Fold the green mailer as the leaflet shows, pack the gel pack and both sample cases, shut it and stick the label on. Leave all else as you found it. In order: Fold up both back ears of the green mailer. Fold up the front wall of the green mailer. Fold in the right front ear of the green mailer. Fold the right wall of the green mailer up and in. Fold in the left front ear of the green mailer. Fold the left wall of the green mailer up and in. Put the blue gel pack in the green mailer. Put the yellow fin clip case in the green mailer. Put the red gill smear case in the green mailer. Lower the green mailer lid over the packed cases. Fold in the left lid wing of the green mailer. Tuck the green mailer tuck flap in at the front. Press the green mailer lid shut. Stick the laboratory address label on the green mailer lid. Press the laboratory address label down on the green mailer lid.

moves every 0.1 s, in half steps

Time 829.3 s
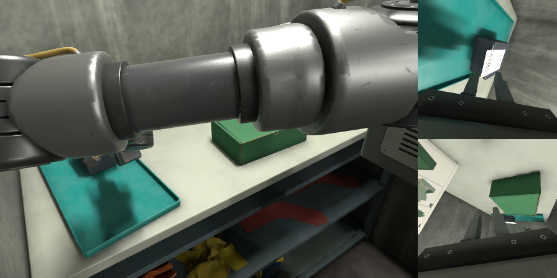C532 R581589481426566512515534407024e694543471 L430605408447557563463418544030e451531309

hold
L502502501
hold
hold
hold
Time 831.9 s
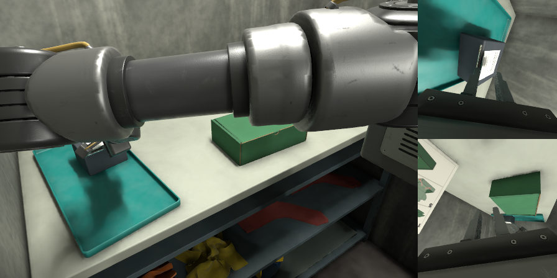C532 R581589480426566512515534407024e694543471 L421606418447557563463418544030e450532319

L505512494e500498503
L507514492
L508514491
L504508495
hold
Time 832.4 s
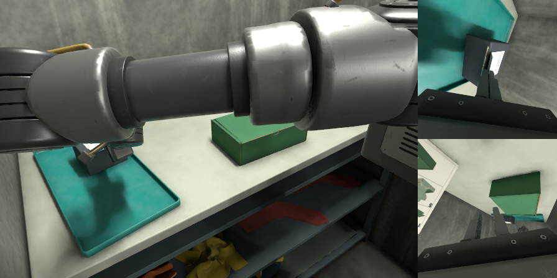C532 R581589480426566512515534407024e694543471 L422609417447557563463418544000e450532319

hold
hold
hold
hold
L500498497
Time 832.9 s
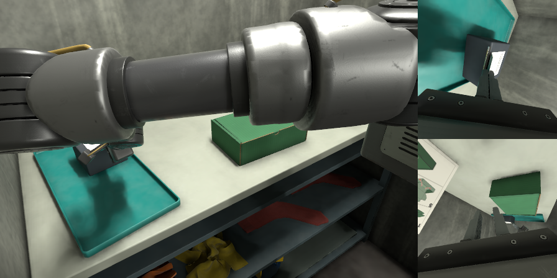C532 R581589481426566512515534407024e694543471 L422609417447557563463418544000e450532319

hold
hold
hold
R500500500500500500476 L500486500
L499472502
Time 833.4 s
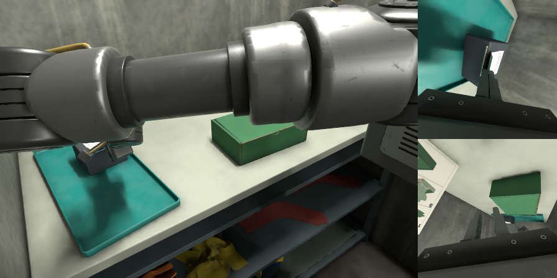C532 R581589481426566512515534407024e694543471 L422607417447557563463418544000e450532318

L501452498
L504436495
L507426492
L511426496
L534436506496502499500e500466503
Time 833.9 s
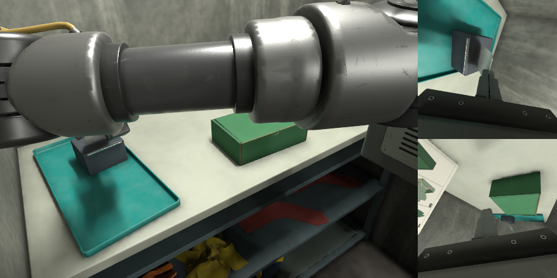C532 R581589481426566512515534407000e694543471 L424590416447557563463418544000e450526313

L559448520491504495500e501462530
L585464534488504492500e500460564
L601480543487504491500e505458589
L608488546487504491500e512456606
L608490546487506491500e519454615
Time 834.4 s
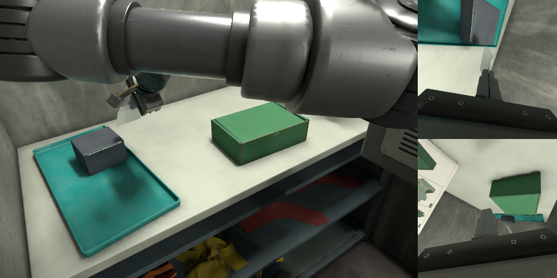C532 R581589481426566512515534407000e694543471 L448583425454567559460426553000e451516329

L609492545487506491500
L608492544485506490500
L609492545485504490500
L608494544485504493500
L609496545485506493500e560464608
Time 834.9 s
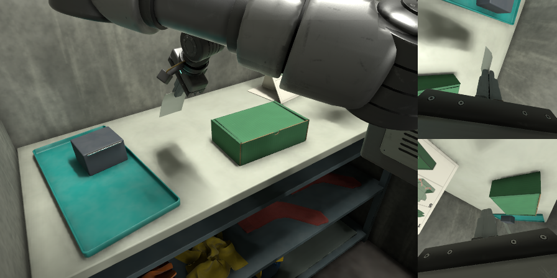C532 R581589481426566512515534407000e694543471 L476581437463577552457436564000e460506358

L608496544485506490500e565464596
L608496544485506490500e574456591
L606498542487506491500e578460584
L608498544487506491500e578474578
L609500545487504491500e577488573
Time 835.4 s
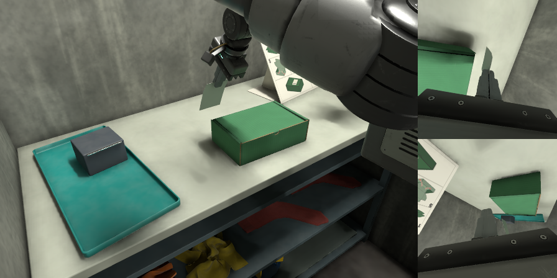C532 R581589481426566512515534407000e694543471 L503581449472586543456449573000e479497382

L611502543485506490500e584482568
L606502542487506491500e588478561
L605502541488506489500e586486554
L601508540489506491500
L573528526492504493500
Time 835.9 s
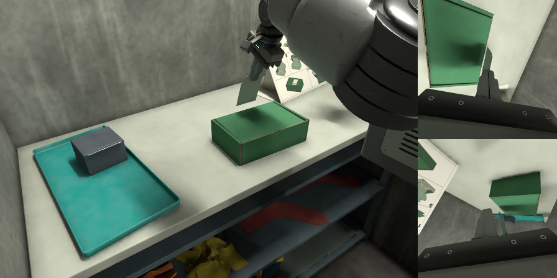C532 R581589481426566512515534407000e694543471 L530582460481592534456461581000e501494397

R496500499497498500500 L542550510495502496500
R467510495487488497500 L522550487
R436520492474474493500e424498529 L518540468
R421526490468468491500 L518532458
R423526491467466490500 L518532458
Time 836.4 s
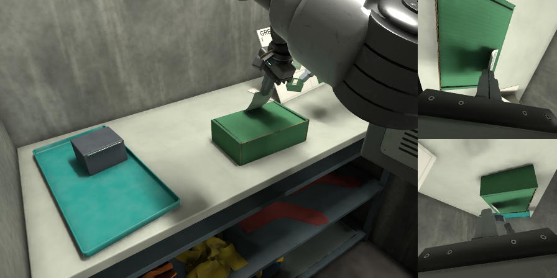C532 R569593479430570487533516407000e681543476 L537593454482593533456462581000e504501402

R426524491467466490500 L520536462
R427524489467468490500 L518540468
R427526484470470492500 L514540475
R429530478474474493500 L509536481
R443534469484486494500 L505532486
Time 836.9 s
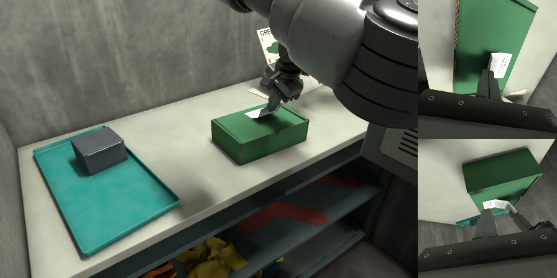C532 R550600475443566451557489419000e647542479 L541603447482593533456462581000e505507404

R456534465494494498500 L505528488e508516507
R477524475 L504518493
hold
hold
hold
R500500500
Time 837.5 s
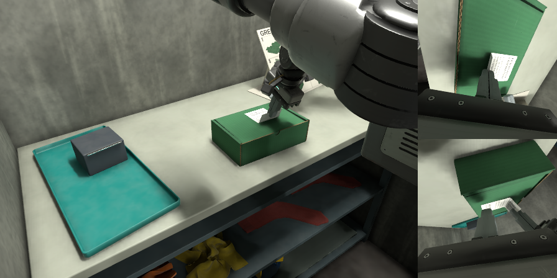C532 R546604470444566449558488420000e640545477 L541606446482593533456462581000e506510405

R491506486
R474514466
R461520453
R463524454
R475524468
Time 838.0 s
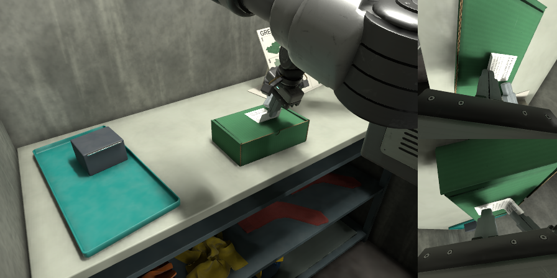C532 R540608462444566450558488420000e636549475 L541606446482593533456462581000e506509405

R488522484
R495518496
hold
R503514500500500497500
hold
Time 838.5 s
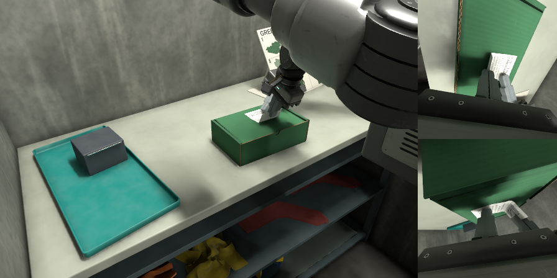C532 R538610460444565449559488420000e635551474 L541606446482592533456462581000e506510405

hold
L500500500498500499528
hold
hold
L500500500
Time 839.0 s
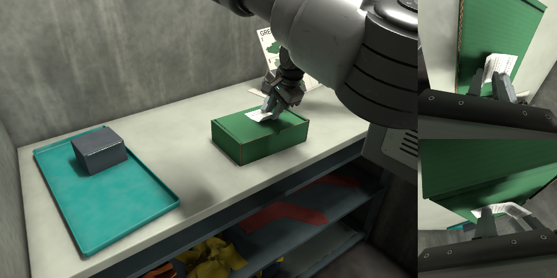C532 R538610460444565449559488420000e635551474 L541606446482593533456463581027e506510405

hold
hold
L500500500
L505500491
L510498482
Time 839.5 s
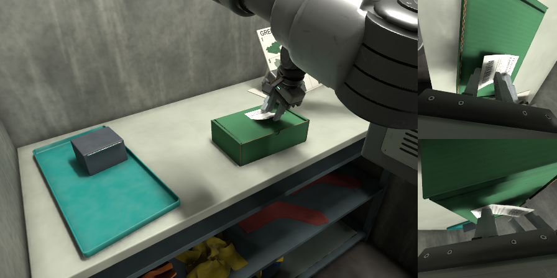C532 R538610460444565449559488420000e635551474 L542606444482593533456463581028e506509405

L514496475498500499500
R505510504 L513496479494500495500
R512490513 L506498505483502483500
R526468525 L496498531471502469500
R545452539 L492496546465502461500
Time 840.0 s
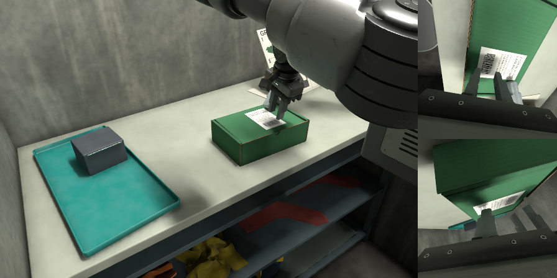C532 R541606464444566450558488420000e637549475 L543605445497598519452482586028e501510403

R567452548 L493492544468504461500
R582456555e565458517 L499492528480502474500
R590460558e566458515
R590464558e563462510 L503500500498500499500
R590466558e559466506
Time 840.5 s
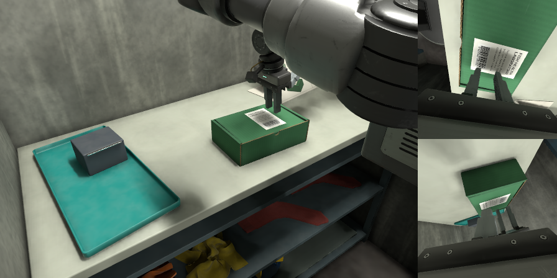C532 R563596478444566450558488420000e653540479 L543604450512599507452500588028e498513401

R589466556e553460506
R583468554
R552478535
R519492511
hold
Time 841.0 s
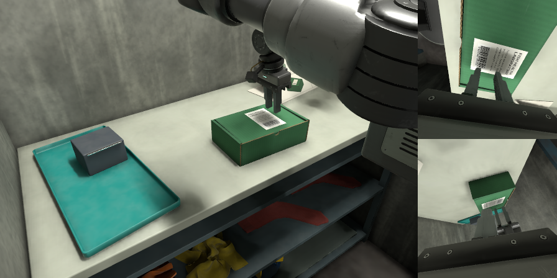C532 R576590488444566449558488420000e662532480 L543604450512599507452500588028e498513401

hold
hold
hold
L516522506
R500500500 L526546510500502500500
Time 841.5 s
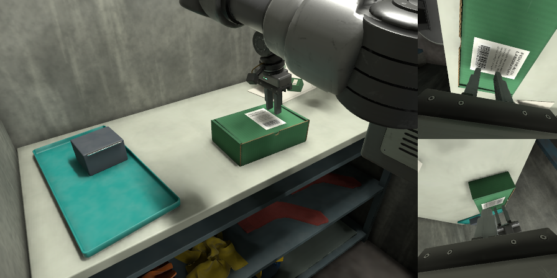C532 R576590487444566449558488420000e662532480 L545607451512599506452500588028e499514402

L522554508e525532517
L507542504
L500526500
L500520497
hold
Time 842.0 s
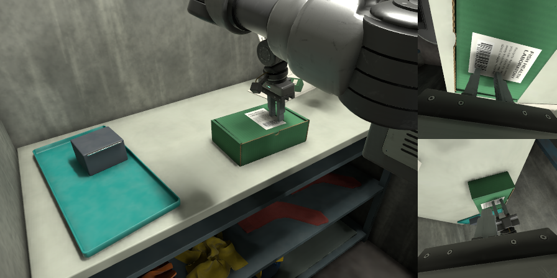C532 R576590487444566450558488420000e662532480 L547612452511599508452498588028e502519404

L500518497
L500502497
L497486495
L478484486
L460490479
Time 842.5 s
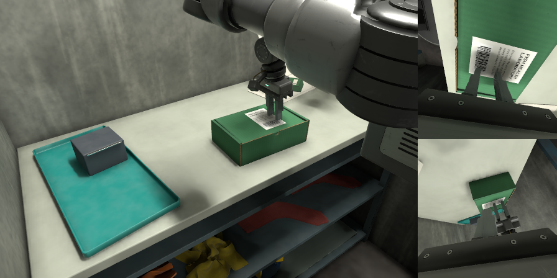C532 R576591488444566449558488420000e662533480 L544610450512599507453500588028e500517403

L469512481
L485528493
L500526500
L502520501
hold
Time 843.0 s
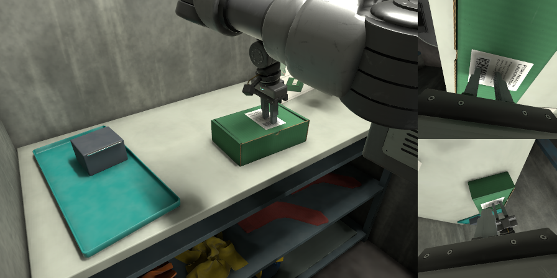C532 R576590487444566450558488420000e662532480 L541612448511599508452498588028e496519401

L500518500
L500502500
L498486506
L484484534
L471490557e524492513
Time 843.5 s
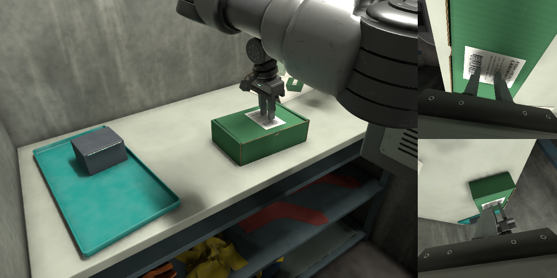C532 R576590488444566449558488420000e662533480 L539610453512599506452500588028e497518402

L476512543e525506514
L491528519
L499526502
L500522500
hold
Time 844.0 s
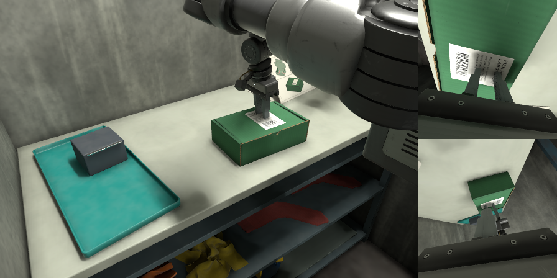C532 R576590487444566450558488420000e662532480 L537612457511599508452499588028e500519403

L500520500
L500504500
L497488497
L478486489
L462492480
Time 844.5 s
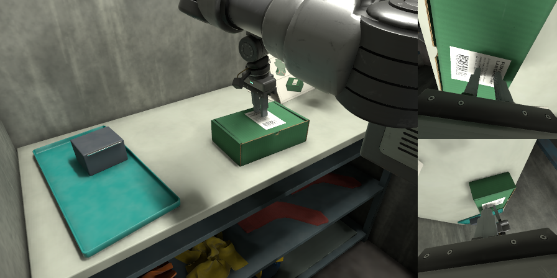C532 R576591488444566449558487420000e662533480 L534610456512599507452500588028e498517402

L469512481
L488528489
L498526499
L502522501
hold
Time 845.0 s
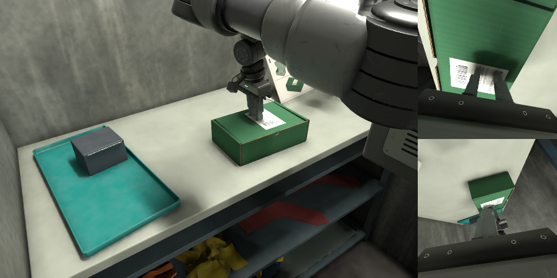C532 R577590487444566450558488420000e662532480 L531612454511599508452498588028e495518400

L500520500
L500504500
L504488495
L518486468e484484488
L531492443e475486483
